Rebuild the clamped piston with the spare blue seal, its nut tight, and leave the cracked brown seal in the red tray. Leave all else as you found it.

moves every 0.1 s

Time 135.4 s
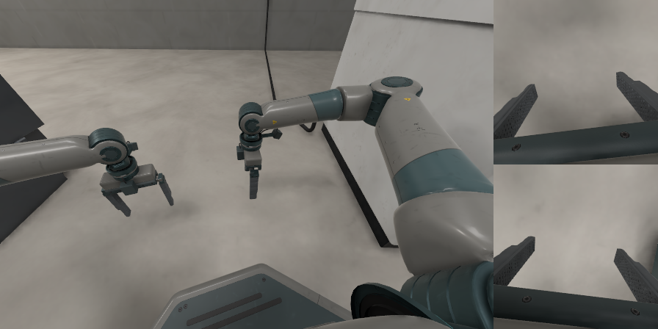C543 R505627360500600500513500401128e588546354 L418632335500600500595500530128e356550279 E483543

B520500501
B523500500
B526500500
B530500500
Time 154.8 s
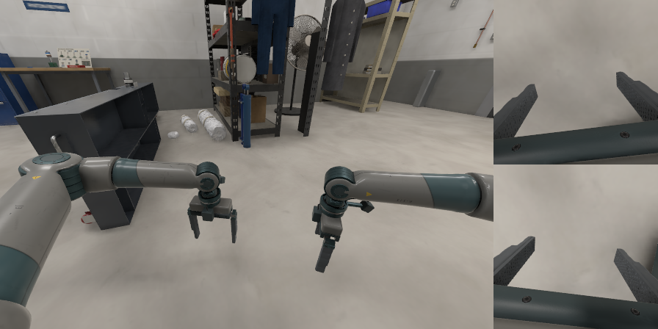C529 R561632344500600500468500405128e632551300 L473637359500600500599500486128e391555334 E509529

B540475510
B543473511
B547471512
B550468513
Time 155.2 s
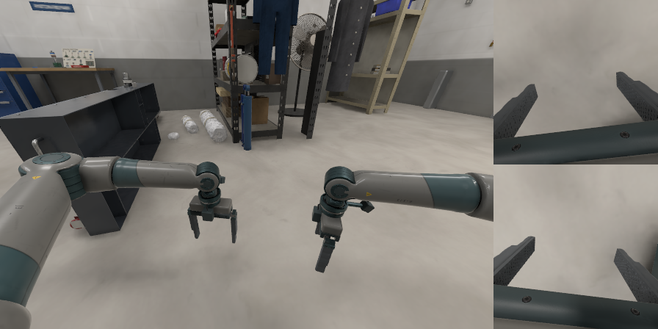C529 R561633344500600500468500405128e632551299 L473637359500600500599500486128e391555334 E509529

B553466513
B555465514
B558464515
B561463515
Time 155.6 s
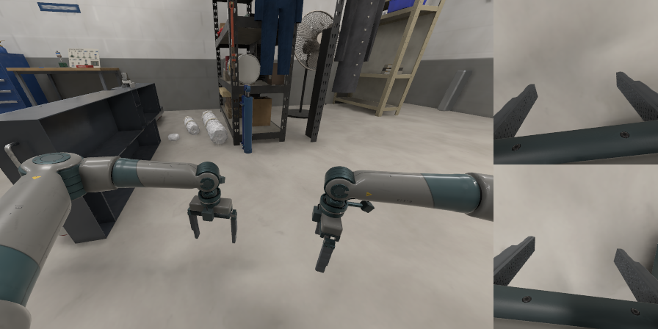C529 R561633344500600500468500405128e632551299 L473637359500600500599500486128e390555334 E509529

B563461515
B564460516
B565459517
B566459517
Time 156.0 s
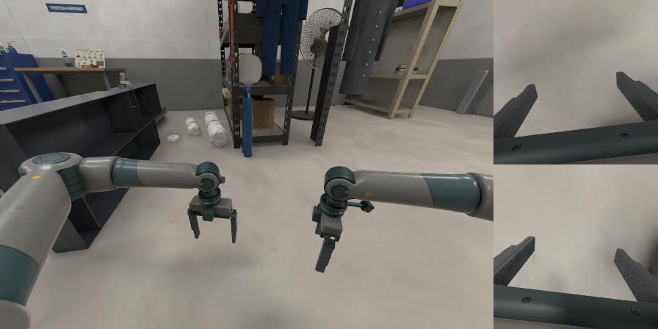C529 R561633344500600500468500405128e631551298 L473637359500600500599500486128e390555333 E509529

B567458517
B568458517
B568458517
B567458517
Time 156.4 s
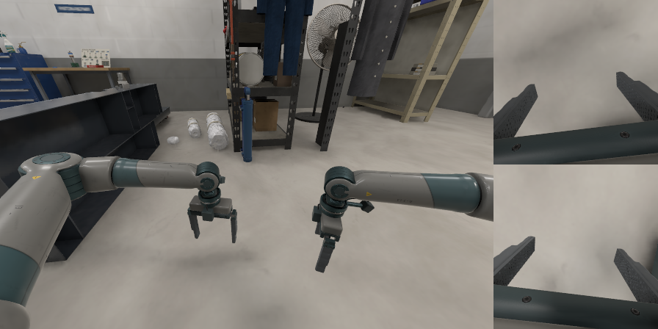C529 R561633344500600500468500405128e631551298 L473637359500600500599500486128e390555333 E509529

B567459517
B566459517
B565460517
B563460516
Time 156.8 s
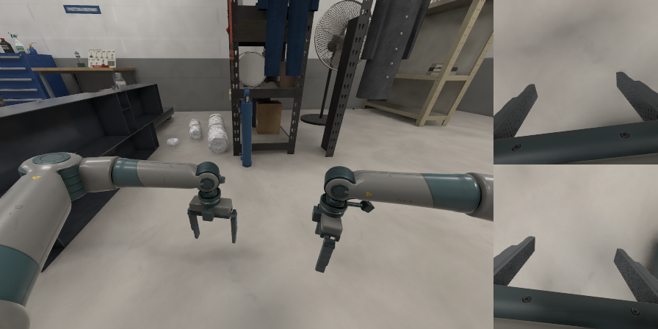C529 R561633344500600500468500405128e631551298 L472637359500600500599500486128e390555333 E509529

B562461515
B560463515
B557465515
B554466514
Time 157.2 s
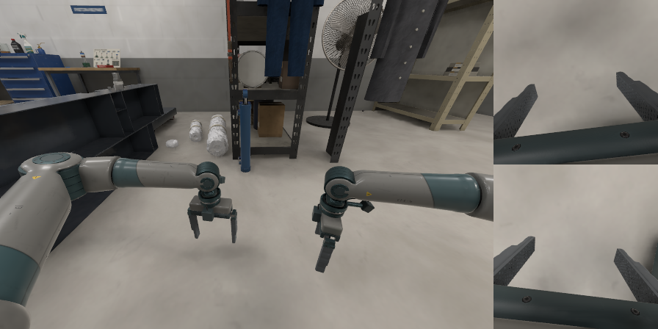C529 R561633344500600500468500405128e632551299 L473637359500600500599500486128e390555334 E509529

B552467513
B549469512
B546471512
B542474511
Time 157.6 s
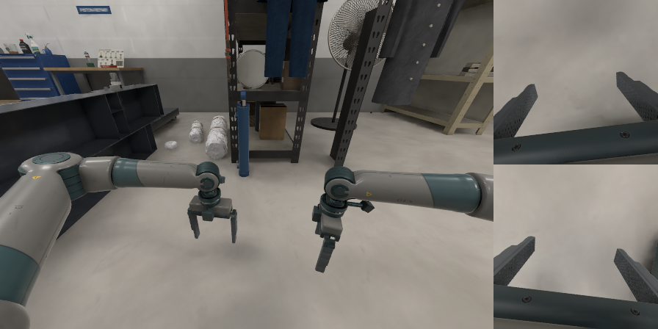C529 R561633344500600500468500405128e632551300 L472637359500600500599500486128e391555334 E509529

B538476510
B534478508
B530480508
B526483507
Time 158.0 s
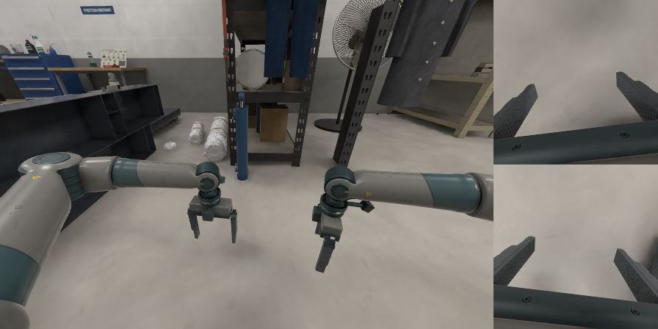C529 R561633344500600500468500405128e633551300 L472637359500600500599500486128e391555335 E509529

B522486506
B518489504
B513492503
B509495502
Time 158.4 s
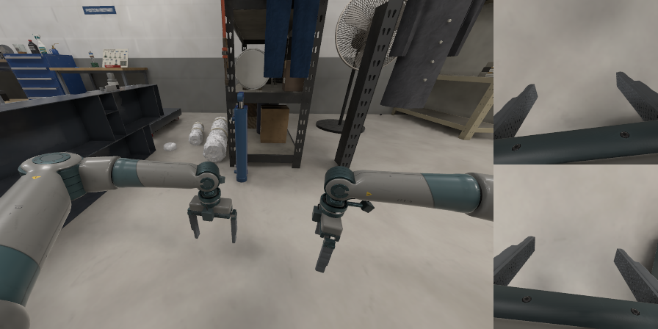C529 R561633343500600500468500405128e633551302 L472637359500600500599500486128e392555335 E509529

hold
hold
hold
hold
hold
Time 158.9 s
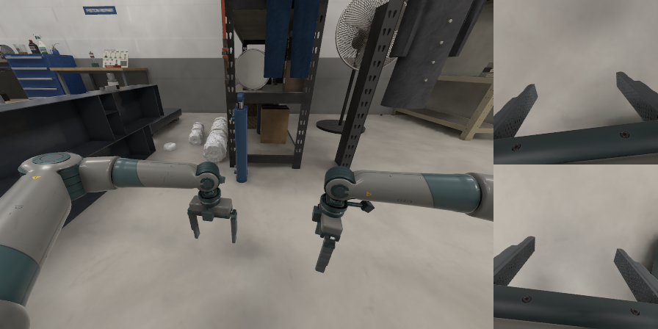C529 R561633344500600500468500405128e634551302 L473637359500600500599500486128e392555336 E509529

L499503505504500500500
L498507510508500499500
L497513517514500498500
L496517523518499498500
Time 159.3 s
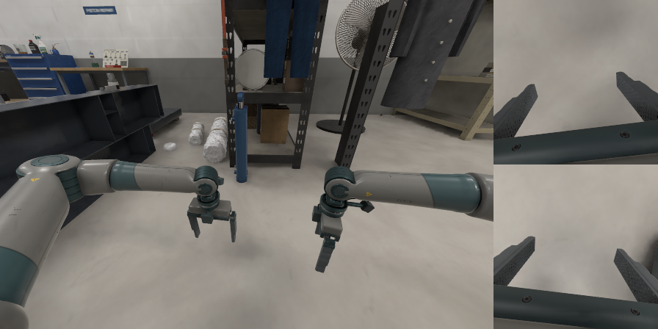C529 R561633344500600500468500405128e634551302 L472640363501599510599500486128e391556335 E509529

L496520527521499497500
L496521529522499497500
L495521528523500497500
L496519528523500497500
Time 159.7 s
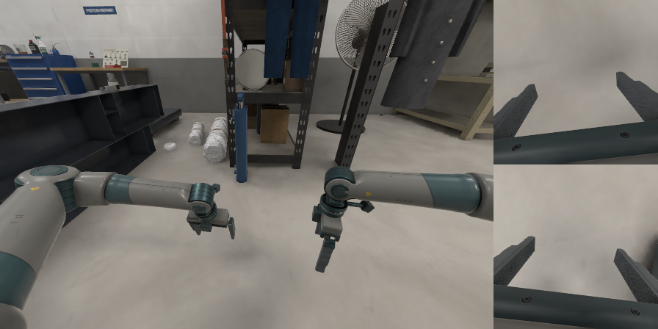C529 R561633344500600500468500405128e634551302 L470648372504594534599501487128e387562333 E509529

L496519528523500497500e493524494
L496519528523499497500e496525495
L496518528523499497500
L495518528523499497500
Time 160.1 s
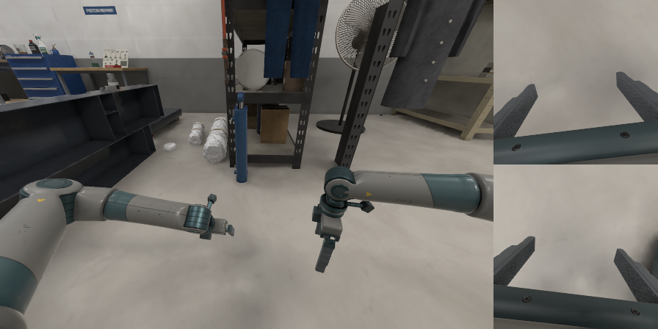C529 R561633344500600500468500405128e634551302 L469654382507582557599501488128e385570331 E509529

L495517527524499498500
L495518527524499498500
L495517526524500498500
L495517526523500497500
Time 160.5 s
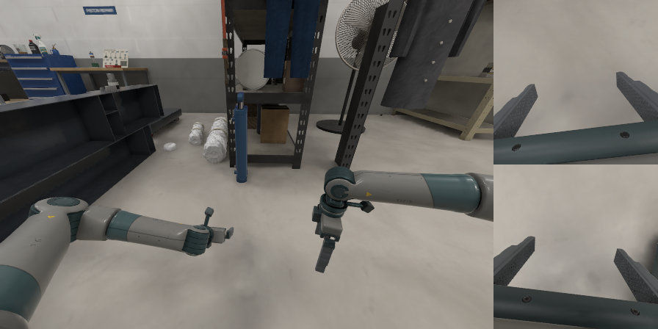C529 R561633344500600500468500405128e634551302 L467660391508564576599501489128e385583328 E509529

L494517526523500497500e505538491
L495517526523499497500e507538491
L495516526524499497500e511538492
L495515524523499497500
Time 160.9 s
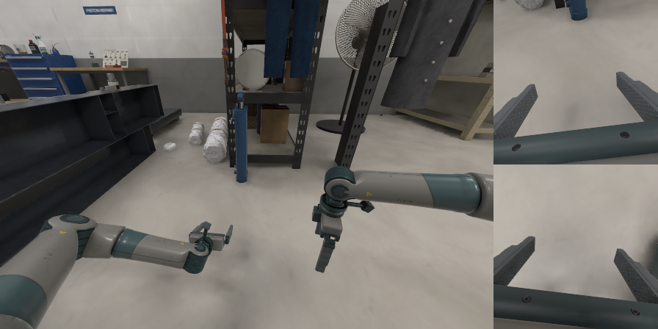C529 R561633344500600500468500405128e634551302 L466666399509542590599500490128e386595325 E509529

L495513520520500498500
L497511515515500499500
L497506509510500499500
hold
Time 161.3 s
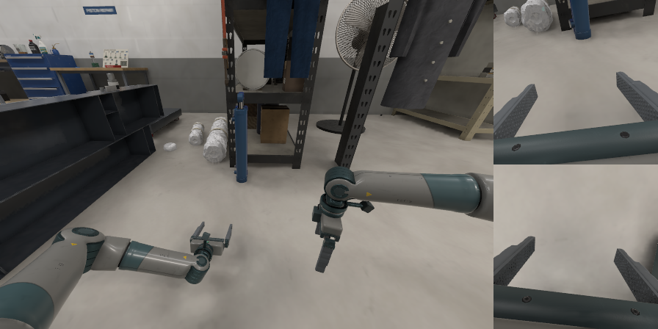C529 R561633344500600500468500405128e634551302 L465670404510526596599500490128e390604323 E509529

hold
L500499501
hold
hold
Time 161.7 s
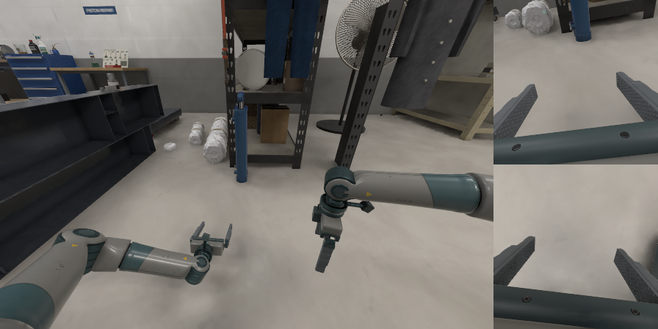C529 R561633344500600500468500405128e634551302 L465670405510525596599500490128e390605323 E509529

L500496496496500501500
L501493491492500501500
L503487484486500502500
L505485479482500502500e490470508
